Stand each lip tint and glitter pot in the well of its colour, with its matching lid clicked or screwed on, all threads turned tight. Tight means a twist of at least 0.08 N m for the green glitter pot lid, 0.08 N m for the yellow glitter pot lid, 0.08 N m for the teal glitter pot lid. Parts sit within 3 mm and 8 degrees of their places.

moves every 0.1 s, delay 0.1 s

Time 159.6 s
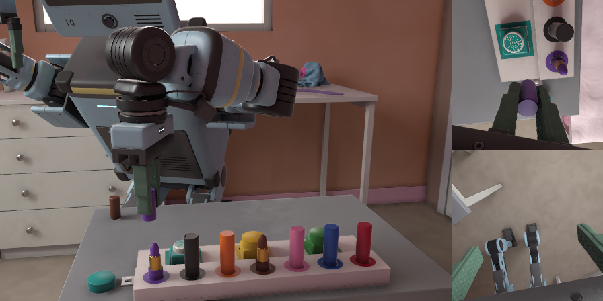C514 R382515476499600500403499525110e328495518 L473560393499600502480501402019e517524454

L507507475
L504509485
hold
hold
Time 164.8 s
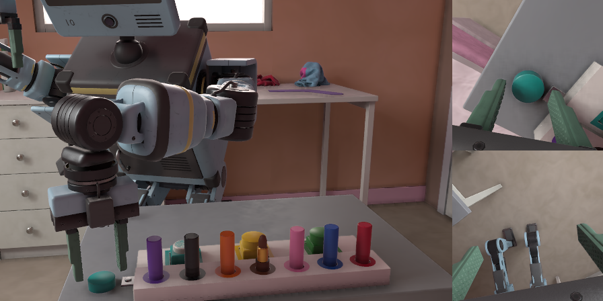C514 R382515476499600500403499525110e328495518 L455582391500600500588500547050e501534452

L500510500
L500512500
L500509500
L500505500
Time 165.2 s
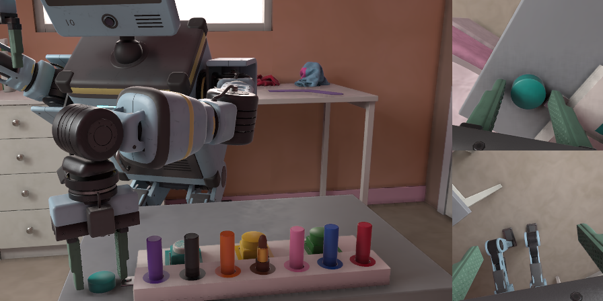C514 R382515476499600500403499525110e328495518 L455585391500600500588500547050e502536452

L500503500500500500460
L500503500500500500460
L499503500500500501460
L499503500500500501490
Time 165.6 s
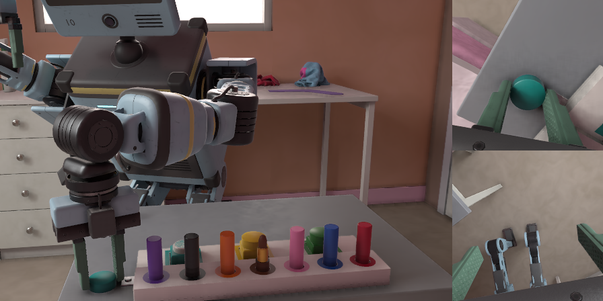C514 R382515476499600500403499525110e328495518 L455585391500600501588500547037e502536452

L499503500500500500490
L499503500500500500490
hold
hold
hold
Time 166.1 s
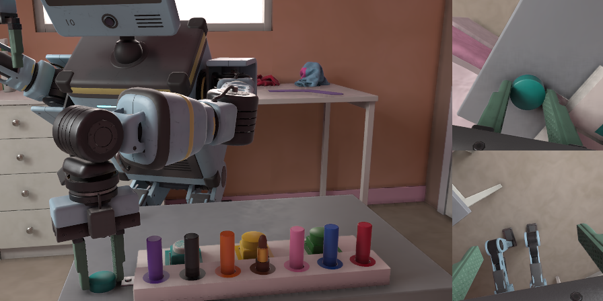C514 R382515476499600500403499525110e328495518 L455585391500600500588500548037e502536452

hold
L500492500500499501500
L502481501500495501500
L512467505500481500500e516481501
L522462510500465500500
L530466512500454500500
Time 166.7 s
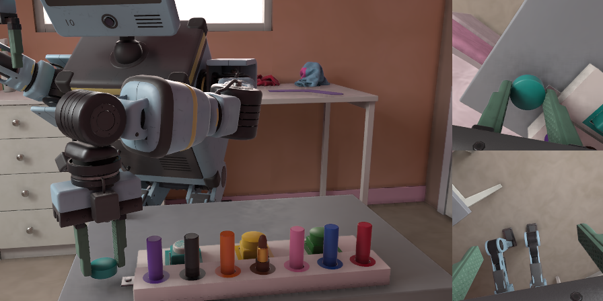C514 R382515476499600500403499525110e328495518 L457578392500600500581500558037e505532452

L532477513501449500500
L532486514501447500500
L533491515501445500500
L533501515500445500500
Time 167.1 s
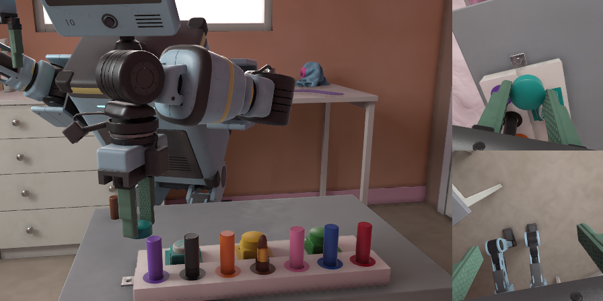C514 R382515476499600500403499525110e328495518 L472566399499600500512500599037e525528455

L531511513500449500500
L522518509501464500500
L511520505501482500500
L503514502500494500500
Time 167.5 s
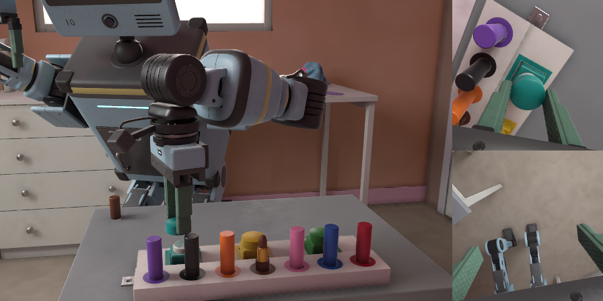C514 R382515476499600500403499525110e328495518 L483570403499600500454500589037e535531458

L501506500500498500500
hold
hold
hold
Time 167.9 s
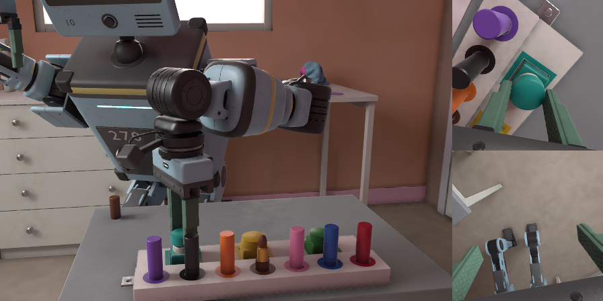C514 R382515476499600500403499525110e328495518 L483574404499600500449499586037e536533458

L499502500
L499505500
L500506500
L500505500500502500500
L500503500500514500500
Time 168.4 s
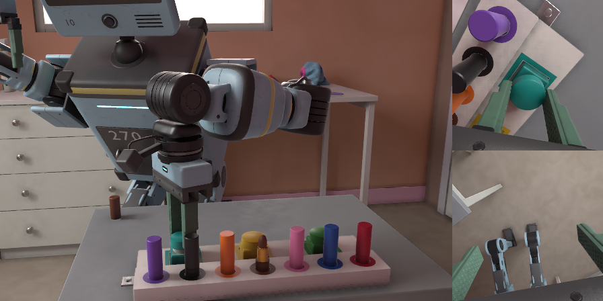C514 R382515476499600500403499525110e328495518 L483576404500600500449499586037e536534458

L500503500500529500500
L500503500500543500500
L500503500500551500500e500498500
L500503500500555500500
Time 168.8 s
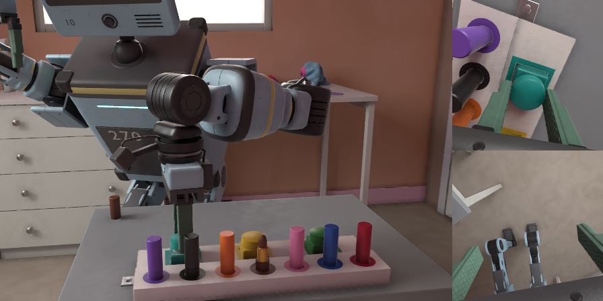C514 R382515476499600500403499525110e328495518 L483576404500600500485500599037e536534458

L500503500500557500500
L500503500500557500500
L500503500500556500500
L500503500500556500500
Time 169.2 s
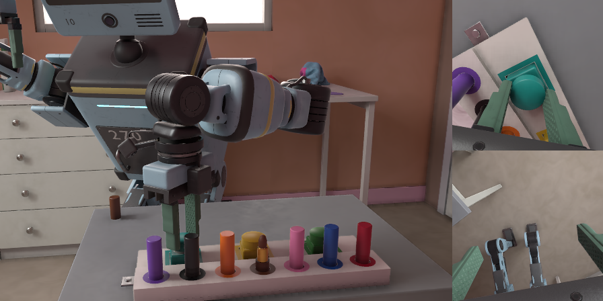C514 R382515476499600500403499525110e327495518 L483576403500600500570500572037e536534458

L500503500500557500500
L500503500500556500500
L500503500500556500500e501498500
L500502500501556500500
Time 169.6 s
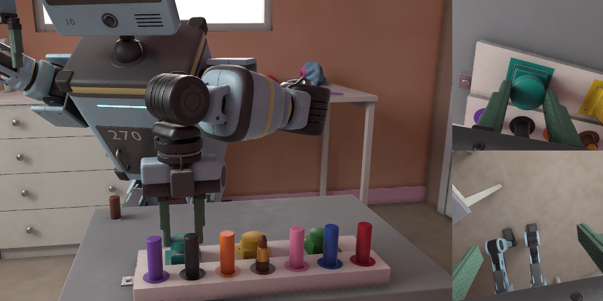C514 R382515476499600500403499525110e327495518 L483576403500600500600500508037e536534458

L500502500501557500500
L500502500500556500500
L500502500500556500500
L500502500501557500500
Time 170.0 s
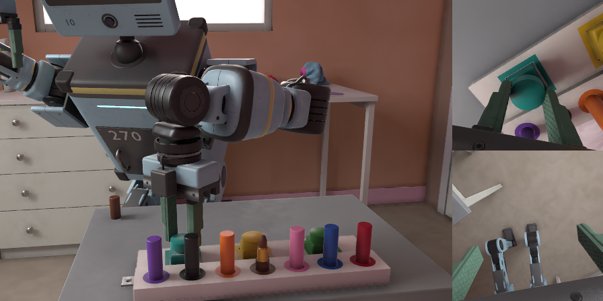C514 R382515476499600500403499525110e328495518 L483576403500600499566500425037e536534458

L500502500501557500500
L500502501500557500500
L500502501500556500500e501498500
L500502501501556500500
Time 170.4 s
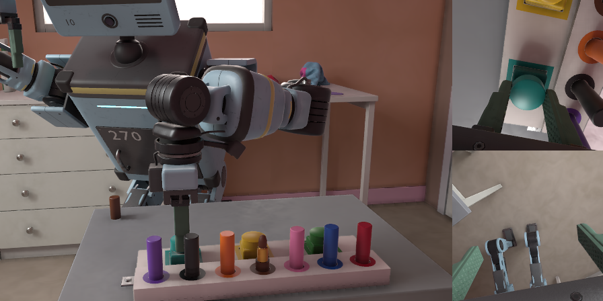C514 R382515476499600500403499525110e328495518 L483576403500600499500499400037e536534458

L500502500501556499500
L500502500500556499500
L500502501500557500500
L500502501501557500500
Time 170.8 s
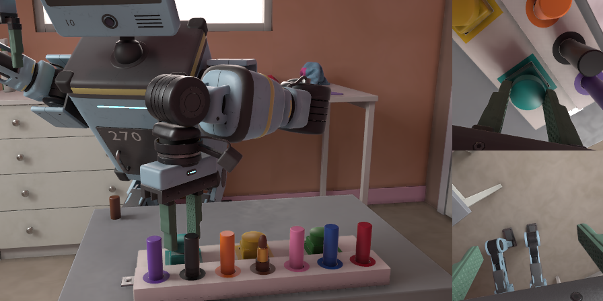C514 R382515476499600500403499525110e328495518 L483576403500600500420499440037e536534458

L500502501501556499500
L500502500500557499500e501497501
L500502500500555500500
L500502500500547500500
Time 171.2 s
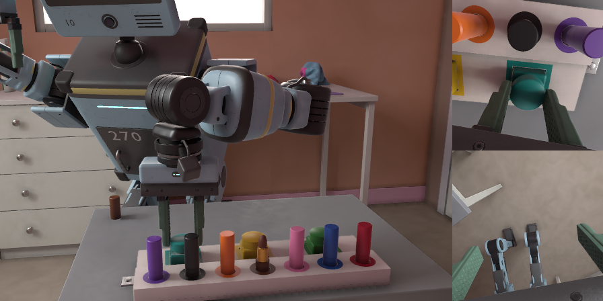C514 R382515476499600500403499525110e328495518 L483576403500600500402500518037e536533458

L500502500500537500500
L500502500500522500500
hold
hold
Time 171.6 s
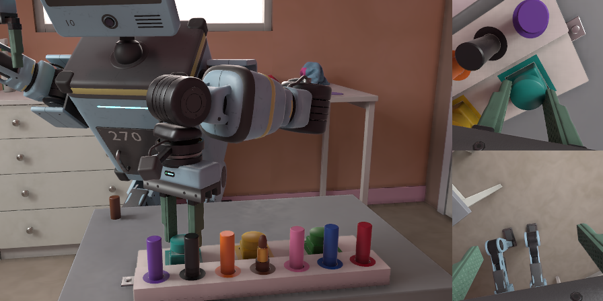C514 R382515476499600500403499525110e328495518 L483576403499600500419499559037e537533458

hold
L500502500500500499510
L500503500500498499500
L500503500500484500500
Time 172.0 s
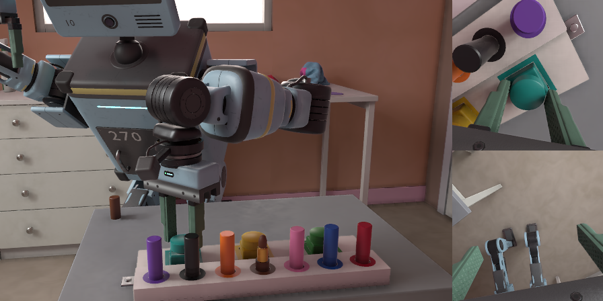C514 R382515476499600500403499525110e328495518 L483577403500600500419500559047e536533458

L500501500500468500500
L500500500500454500500
L500500500500446500500
L500500500500442500500
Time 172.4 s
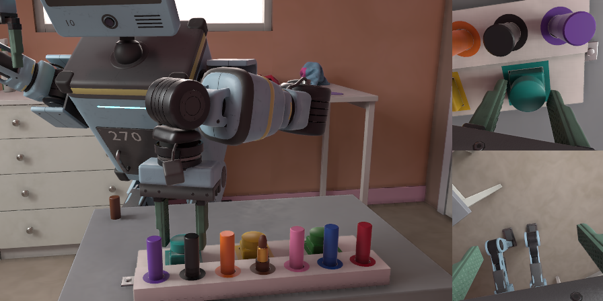C514 R382515476499600500403499525110e328495518 L483577403500600500400500501047e536534458

L500499500500441500500e501497501
L500499500500441500500
L500499500499440500500
L500501500500441500500
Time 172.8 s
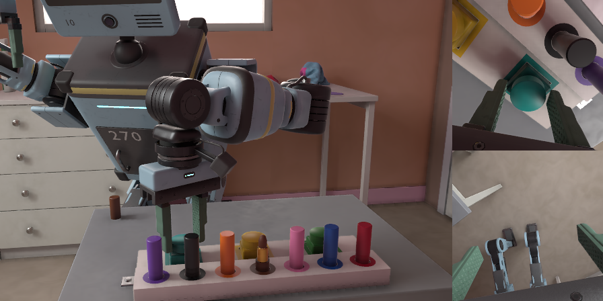C514 R382515476499600500403499525110e328495518 L483577404500600500436500424047e536534458

L500501500500441500500
L500500500500441500500
L500500500500441500500
L500500500500441500500e500497500
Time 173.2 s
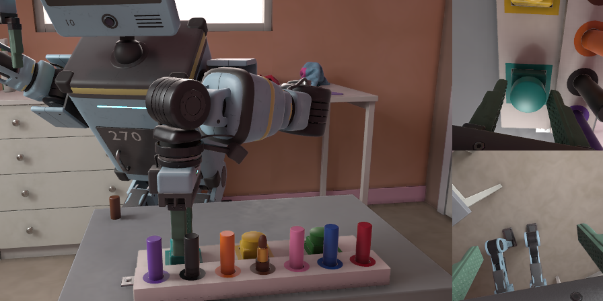C514 R382515476499600500403499525110e328495518 L483577403500600500517500402047e536534458

L500500500500441500500
L500499500499441500500
L500500500500441500500
L500500500500440500500
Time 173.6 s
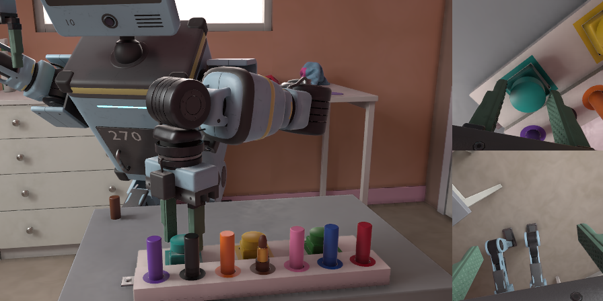C514 R382515476499600500403499525110e328495518 L483577403500600500587500450047e536534458

L500500500500440500500
L500500500500440500500
L500501500500441500500e500497500
L500501500500442500500
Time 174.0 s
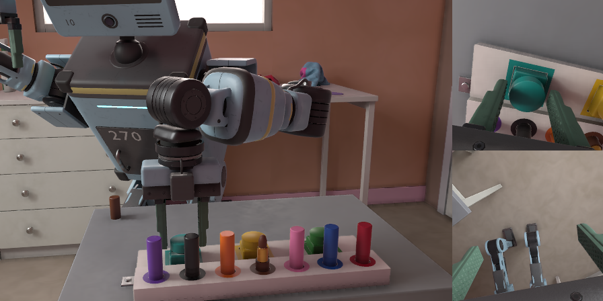C514 R382515476499600500403499525110e328495518 L483577403499600500594500535047e536534458

L500500500500441500500
L500500500500440500500
L499500500500440500500
L499500500500441500500
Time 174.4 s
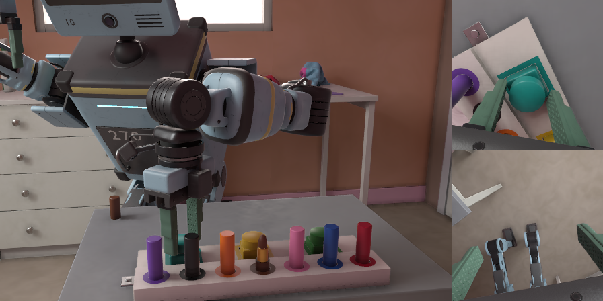C514 R382515476499600500403499525110e328495518 L483577403500600500533500594047e536534458

L500500500500442500500
L501500500500450500500e499498499
L500500500500460500460
L500500500500476500460
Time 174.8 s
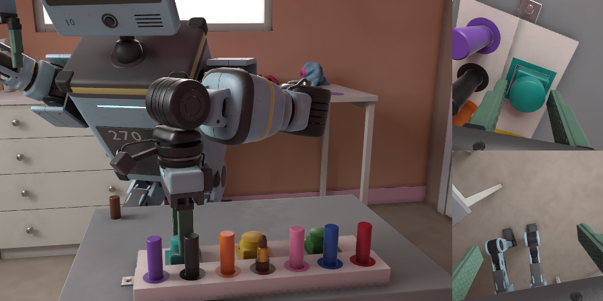C514 R382515476499600500403499525110e328495518 L483577403500600500466500594047e536534458

L500500501500492500460
L500500500500499500490
L500500500500500500490
L500500500500500500490
hold
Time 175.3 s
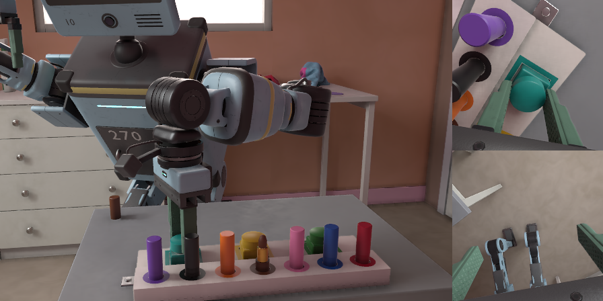C514 R382515476499600500403499525110e328495518 L483577403500600500454500589037e536534458

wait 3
L500501500500516500500
L500502500500533500500
L500502500501547500500
L500502500501555500500
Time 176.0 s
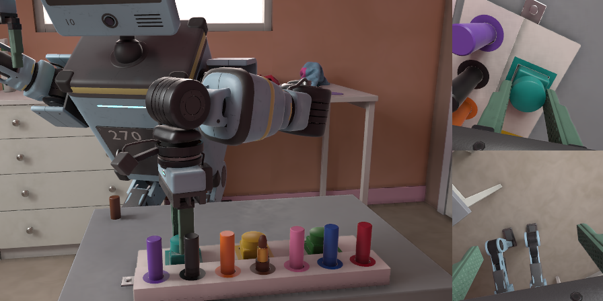C514 R382515476499600500403499525110e328495518 L483577403500600500475500597037e536534458

L500502500500558500500
L500502500500559500500
L500502500500559500500e501497500
L500502500500560500500
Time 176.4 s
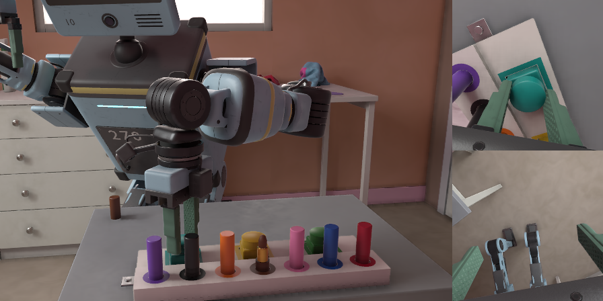C514 R382515476499600500403499525110e328495518 L483577403499600500564500577037e536534458

L500502500500560500500
L500502500500560500500
L500502500500560500500
L500502500500559499500
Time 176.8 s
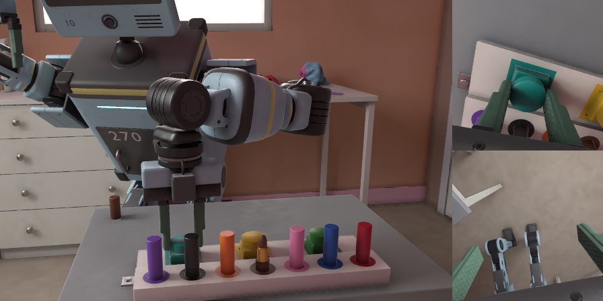C514 R382515476499600500403499525110e328495518 L483577403499600500599501510037e536534458

L500502500500559499500
L500502500500560500500
L500502500500560500500e501497501
L500502500500559500500
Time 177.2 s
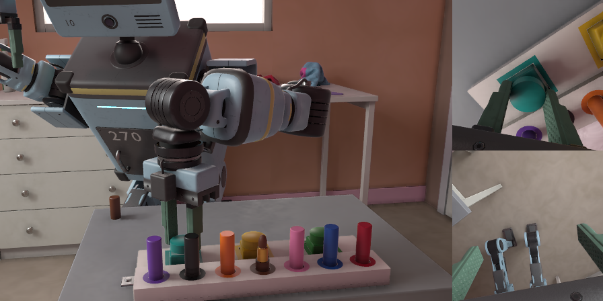C514 R382515476499600500403499525110e328495518 L483578403500600500571500430037e536535458

L500502500500559500500
L500502500500559500500
L500502500500560500500
L500502500500559500500
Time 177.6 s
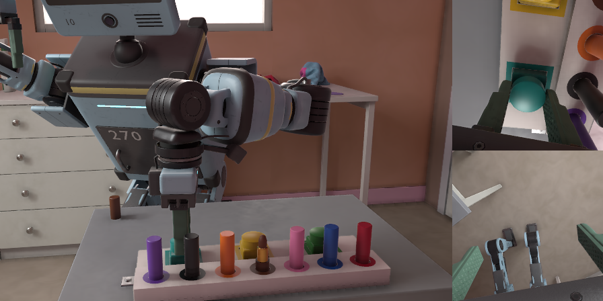C514 R382515476499600500403499525110e327495518 L483578403500600500481500402037e536534458

L500502500500560500500
L500502500500560500500
L500502500500559500500
L500502500500559500500e502497501
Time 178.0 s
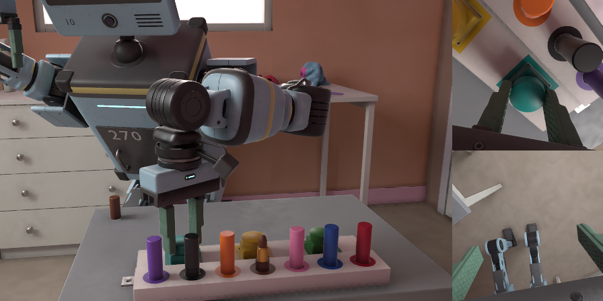C514 R382515476499600500403499525110e328495518 L483578403500600500412500452037e536534458

L500502500500560500500
L500502500500558500500
L500502500500551500500
L500502500500541500500
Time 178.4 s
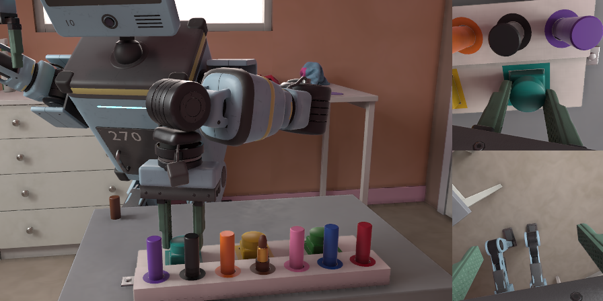C514 R382515476499600500403499525110e328495518 L483578403500600500403500525037e536534458

L500502500500524500500
L500502500500508500500
hold
hold
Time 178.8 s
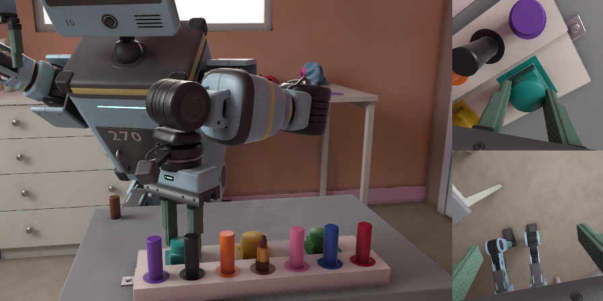C514 R382515476499600500403499525110e328495518 L483578403500600500420500560037e536534458

L500501500500500500510
L500500500500498500500
L500500500500487500500
L500499500500475500500
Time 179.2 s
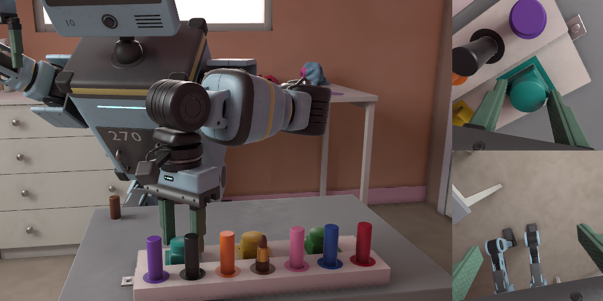C514 R382515476499600500403499525110e328495518 L483578403500600500418500558047e536534458

L500500500500463500500
L500500500500454500500
L500500500500450500500e500498500
L500500500500450500500
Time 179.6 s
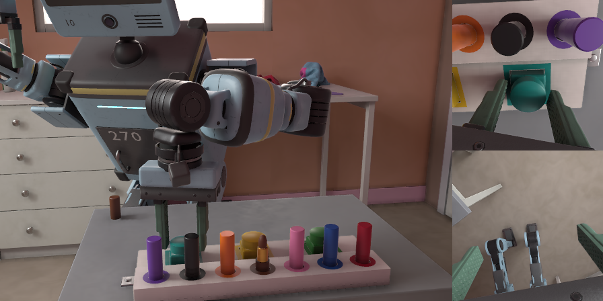C514 R382515476499600500403499525110e328495518 L483578403500600500400500494047e536534458

L500499500500450500500
L500500500500451500500
L500500500500458500500
L500500500500468500460
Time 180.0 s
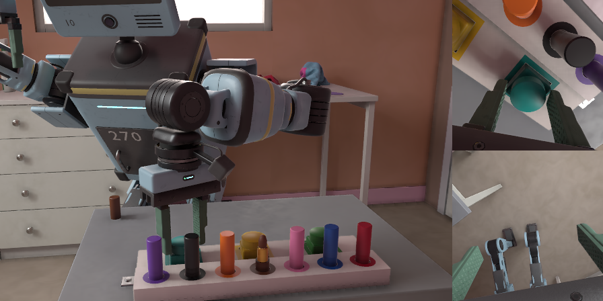C514 R382515476499600500403499525110e328495518 L483578403500600501427500432047e536534458

L500500500500482500460
L500500500500494500461
hold
hold
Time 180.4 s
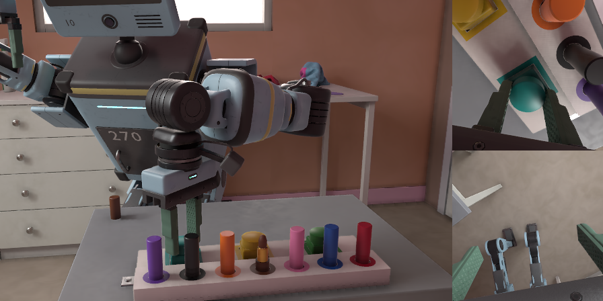C514 R382515476499600500403499525110e328495518 L483578403500600501439500421037e536534458

hold
L500501500500511500500
L500502500500524500500
L500502500500536500500
L500502500500544500500e501497501
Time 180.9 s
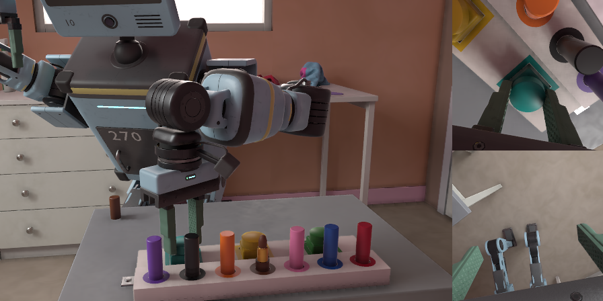C514 R382515476499600500403499525110e328495518 L483578403500600500418500443037e536535458

L500502500500547500500
L500502500500546500500
L500502500500539500500
L500502500500530500500
